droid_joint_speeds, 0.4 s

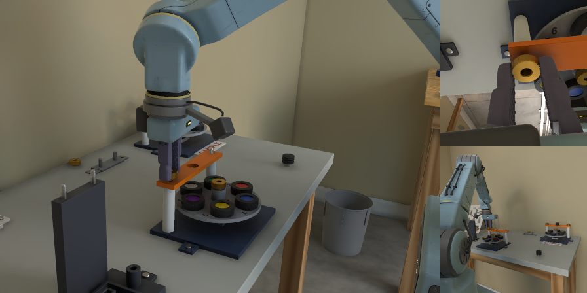R joints -33 42 2 81 -21 68 10, 552 332 114, 1 0 -100, 12 -99 0, 21. Torso joints 506. Base. Camera 224 867 367, 39 -86 -32, -90 -43 5

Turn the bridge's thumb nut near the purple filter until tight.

[-0.30, 0.05, -0.56, -0.06, 0.42, 0.06, 1.84, 0.79, 0.000, 0.000, 0.000, 0.000]
